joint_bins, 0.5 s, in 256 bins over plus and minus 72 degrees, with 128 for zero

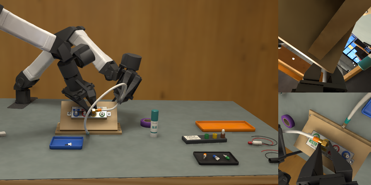R joints 40 18 99 36 84 -92, 432 -27 901, 29 37 -88, -66 -59 -46, 22. L joints 18 45 84 -27 19 15, 525 -22 939, 1 -100 -7, 90 4 -44, 6. Camera 636 -1193 1255, -4 97 -23, 100 5 5

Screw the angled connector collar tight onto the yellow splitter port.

128 120 145 111 127 114 31 128 128 128 128 128 128 17
